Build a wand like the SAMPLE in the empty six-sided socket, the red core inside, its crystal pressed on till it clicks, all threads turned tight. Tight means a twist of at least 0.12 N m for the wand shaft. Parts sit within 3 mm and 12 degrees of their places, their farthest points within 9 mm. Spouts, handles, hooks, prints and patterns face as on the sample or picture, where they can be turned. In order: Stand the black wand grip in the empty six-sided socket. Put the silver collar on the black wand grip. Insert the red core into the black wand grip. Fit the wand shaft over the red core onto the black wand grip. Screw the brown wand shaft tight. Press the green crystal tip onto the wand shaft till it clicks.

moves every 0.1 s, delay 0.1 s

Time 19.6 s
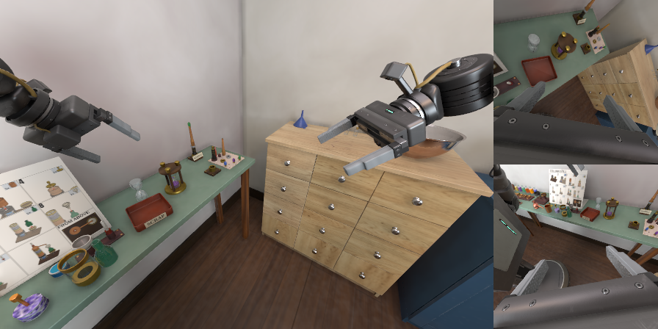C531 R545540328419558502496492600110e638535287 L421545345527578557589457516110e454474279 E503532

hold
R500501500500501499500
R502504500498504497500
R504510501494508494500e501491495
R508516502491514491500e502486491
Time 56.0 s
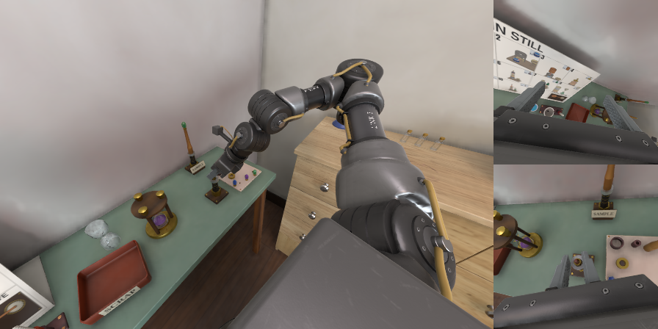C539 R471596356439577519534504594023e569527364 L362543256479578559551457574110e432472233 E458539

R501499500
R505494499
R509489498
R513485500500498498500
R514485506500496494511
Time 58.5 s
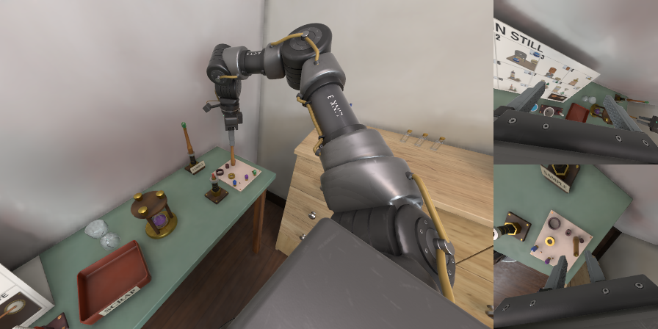C539 R486591399499600500486500599034e534512361 L362543256479578559551457574110e432472233 E458539

hold
hold
hold
R501500500
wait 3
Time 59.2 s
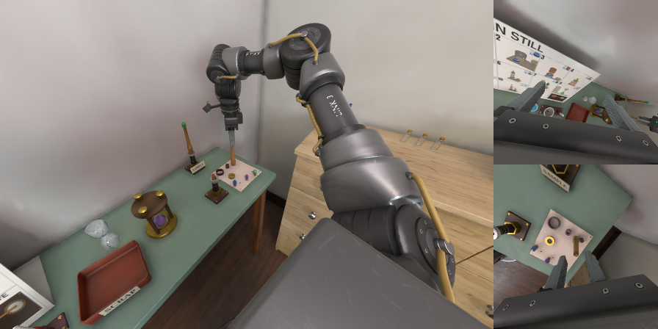C539 R486591399500600500486500599034e534513361 L362543256479578559551457574110e432472233 E458539

R500507500
R500514500
R500523501
R499528501
R499528500
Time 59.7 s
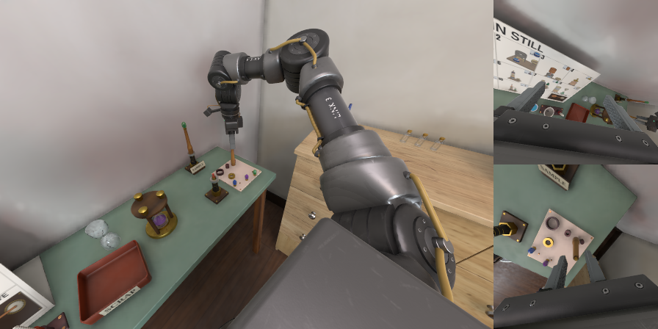C539 R486598399500600500486500599034e535517363 L362543256479578559551457574110e432472233 E458539

R499525500e503511504
R500519500
R500513499
R500509499
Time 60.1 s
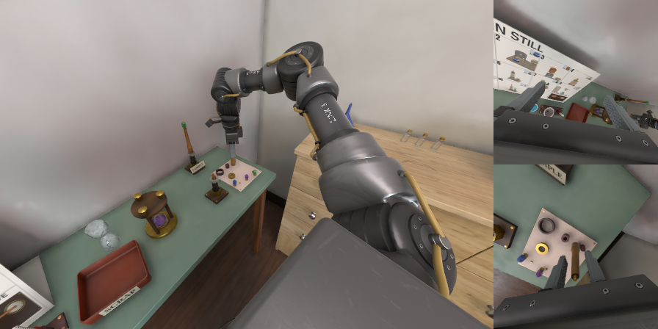C539 R486607399500600500486500599034e535521365 L362543256479578559551457574110e432472233 E458539

R501506500
hold
R500500500
R499499500500500501466
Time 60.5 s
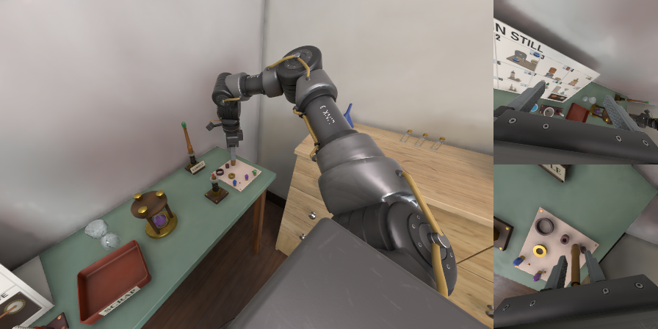C539 R486610399500600500486500599034e535522365 L362543256479578559551457574110e432472233 E458539

hold
R500500500500500500500
hold
hold
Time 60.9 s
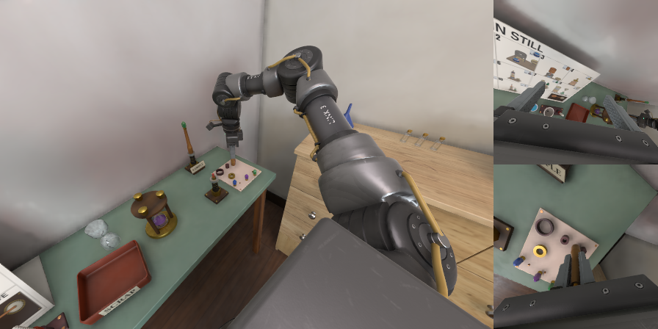C539 R486609399499600500486500599013e535522365 L362543256479578559551457574110e432472233 E458539

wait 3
R500493500
R500484499500499500500
R499476496500496500500
R498475491500492500500
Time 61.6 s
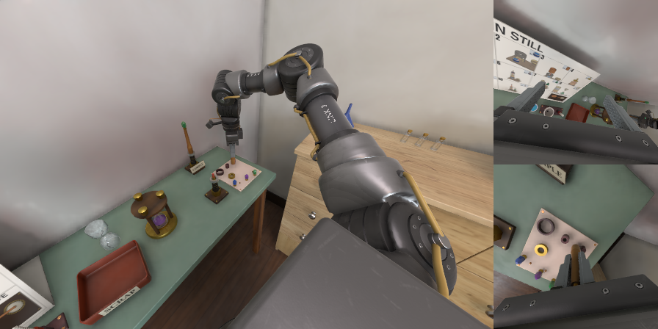C539 R486606399499600500486500599013e535520364 L362543256479578559551457574110e432472233 E458539

R495477484500487500500
R494482478500483500500
R493484474500481500500
R493484474500482500500
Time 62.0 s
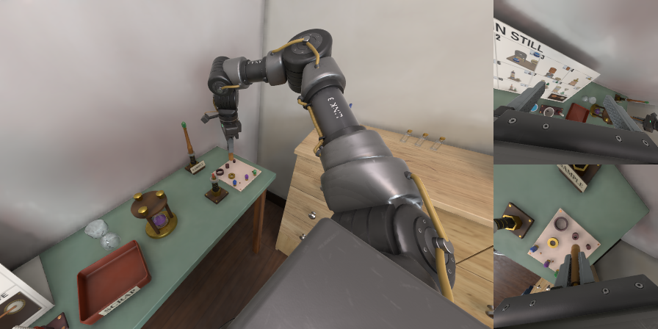C539 R484597392499600501466499594013e537512361 L362543256479578559551457574110e432472233 E458539

R492484474500481500500
R492485474499481499500
R492485474499482500500
R492484474499482500500
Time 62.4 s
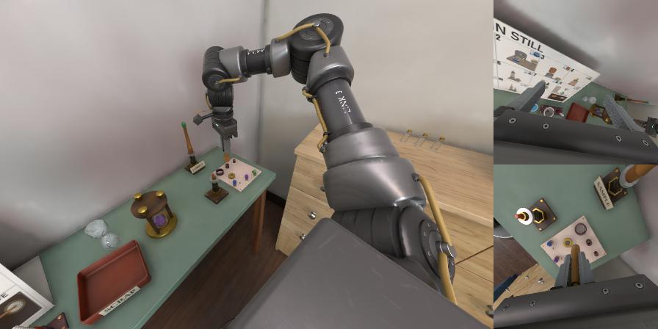C539 R481591382500600500444499583013e537508359 L362543256479578559551457574110e432472233 E458539

R493484475500482500500
R493485475500482500500e497484489
R492485474500481500500
R492484474500481500500
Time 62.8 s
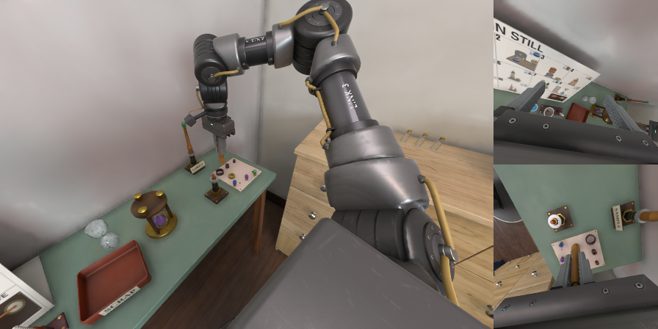C539 R478584372499600500424499565013e537502355 L362543256479578559551457574110e432472233 E458539

R493484474499482500500
R493485475499482500500
R493488478500484500500
R494491481500486500500
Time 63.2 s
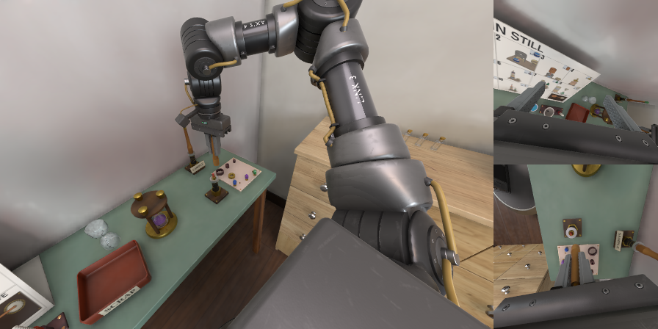C539 R474578361499600500410500543013e536496351 L362543256479578559551457574110e432472233 E458539

R497498487500489500500
R498504494500493500500
R499507498499496500500
R500506500
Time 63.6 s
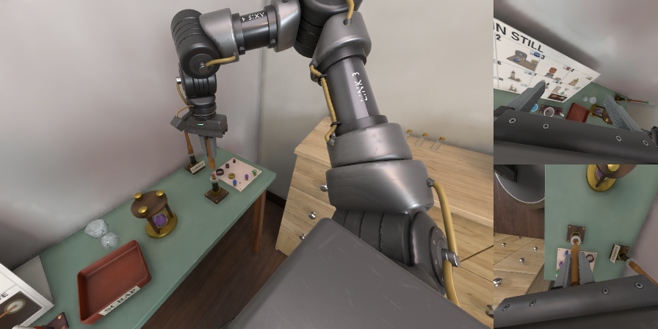C539 R473576356499600500404499527013e535495349 L362543256479577559551457574110e432472233 E458539

R500503500
hold
hold
hold
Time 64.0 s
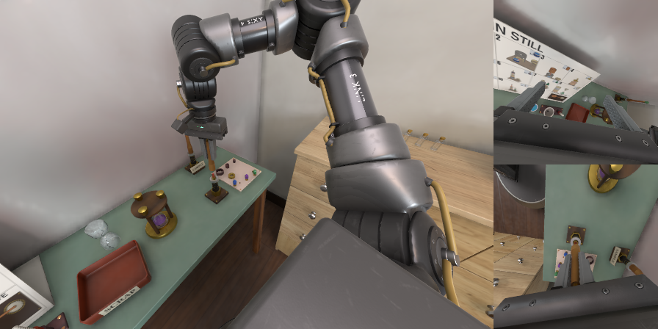C539 R472578355500600499403500526013e534495350 L362543256479577559551457574110e432472233 E458539

R500505500500493500500
R500511500500487500500
R500513500500484500500
R500512500500483500500
R500511499500483500500
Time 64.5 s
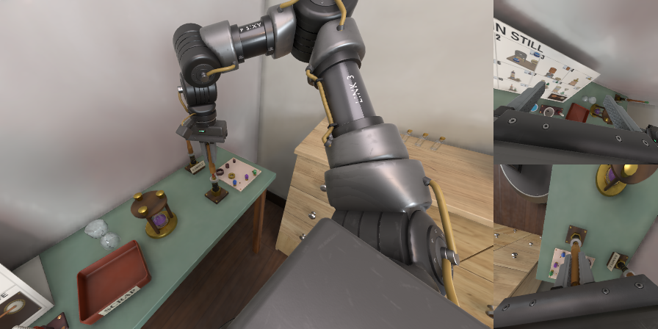C539 R472582355500600499400500508013e534497351 L362543256479578559551457574110e432472233 E458539

R500511499500483500500
R500510500500485500500
R500509500500486500500
R500506500500490500500
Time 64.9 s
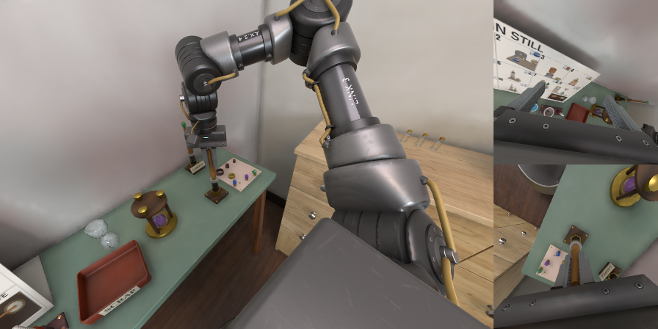C539 R472586355500600499401500487013e533499352 L362543256479578559551457574110e432472233 E458539

R500504500500494500500
R500503500500497500500
hold
R500503500
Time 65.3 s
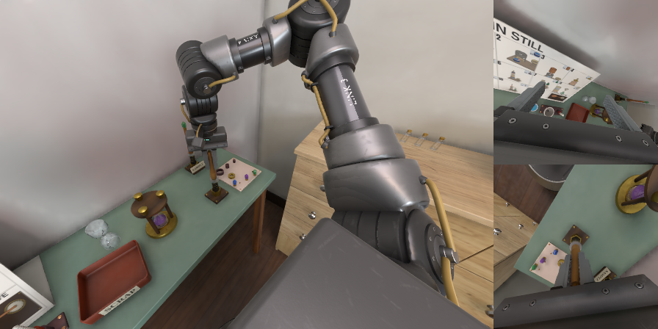C539 R472587355500600500403500476013e532499353 L362543256479577560551457574110e432472233 E458539

hold
hold
R500503500500509500500e500499500
R500503500500519500500
R500503500500535500500
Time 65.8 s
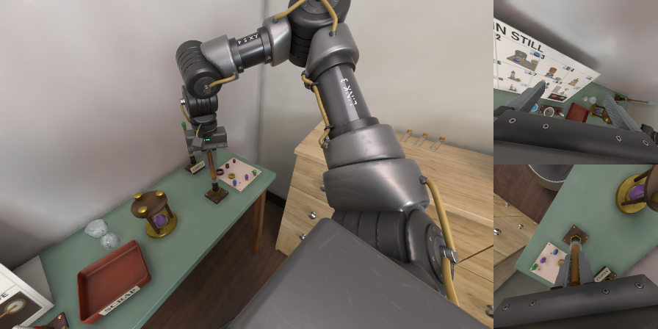C539 R472588355500600500401500484013e532499352 L362543256479577559551457574110e432472233 E458539

R500503500500549500500
R500503500499557500500
R500503501499558500500e501507505
R500503500500558500500
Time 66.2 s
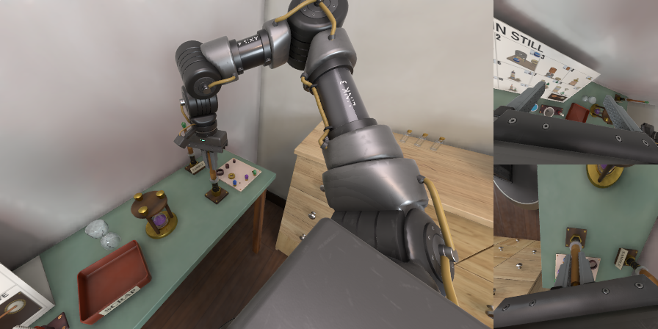C539 R472588355500600500408500540013e533501354 L362543256479577559551457574110e432472233 E458539

R500503500500558500500
R500503500500558500500
R500503500499559500500
R500503500499559500500e500504502
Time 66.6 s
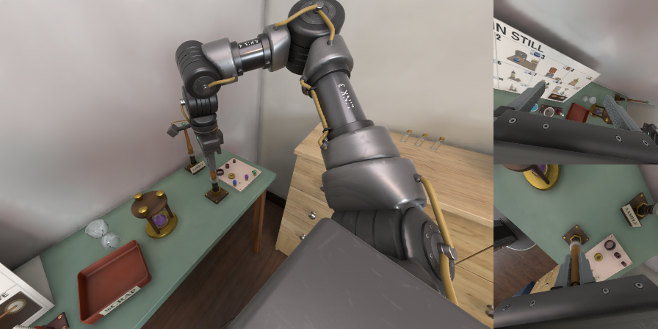C539 R472588355500600500467500594013e533504356 L362543256479577559551457574110e432472233 E458539

R500503500499558500500e499496497
R500503500500558500500
R500503500500559499500
R500503500499559500500e500505503
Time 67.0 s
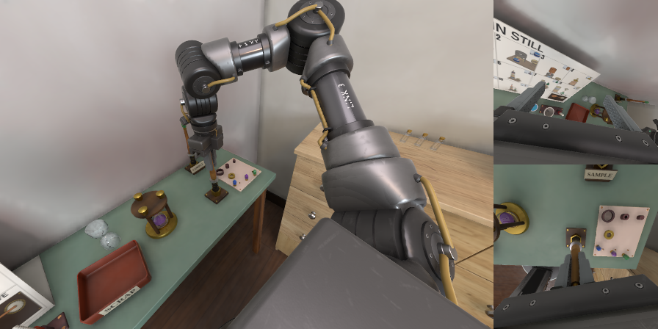C539 R472588355500600500547500588013e533503356 L362543256479577560551457574110e432472233 E458539

R501503500499559500500e500498499
R501503500499557500500
R500503500499558500500e499504502
R500503500499558500500e499504502
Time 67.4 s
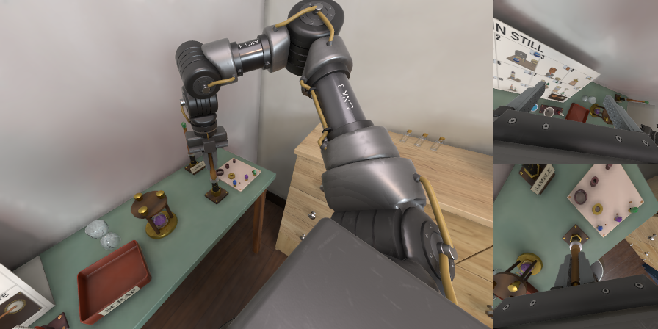C539 R472588355500600500597500525013e533504356 L362543256479577560551457574110e432472233 E458539

R500503499499559500500e499498498
R500503499499559500500
R500503500499558500500
R500503500499558500500e500504503
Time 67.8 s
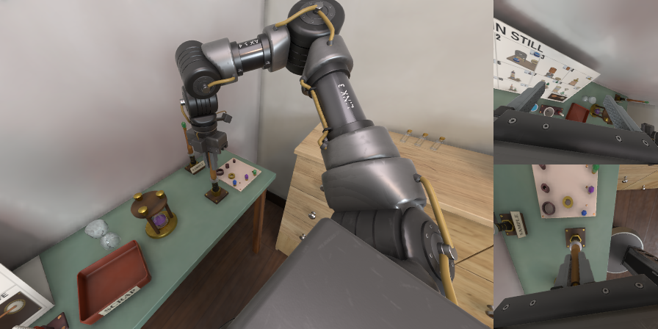C539 R472588355500600500584500446013e533503356 L362543256479577559551457574110e432472233 E458539

R500503500499559500500e499497498
R500503500499558500500
R500503500499558500500e500504503
R500503500499558500500
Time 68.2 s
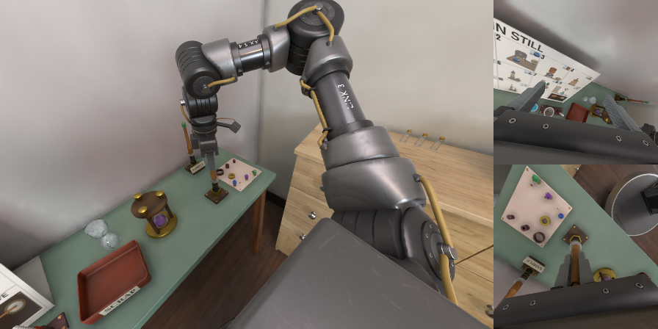C539 R472588355500600500518500402013e533504356 L362543256479577560551457574110e432472234 E458539

R500503500500558500500e500500500
R500503500500559500500e500498498
R500503500500554500500
R500503500500535500500
